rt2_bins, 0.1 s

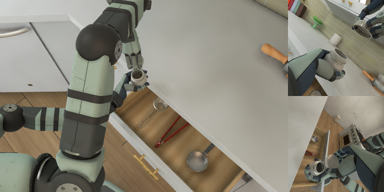R 465 -317 1114, -1 0 -100, -97 -25 1, 41, tips 12 12 104, 18 66 105, 3 66 105, -11 59 102. L 468 -338 996, 18 -98 0, -98 -18 0, 29, tips 13 -18 103, 18 -65 104, 3 -53 104, -10 -58 102. Camera -26 -405 1758, 49 8 -87, 3 -100 -8

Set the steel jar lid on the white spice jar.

0 128 129 124 128 128 128 171 128 128 128 128 128 128 128 128 128 128 128 128 128 128 128 128 128 128 212 128 128 128 128 128 128 128 128 128 128 128 128
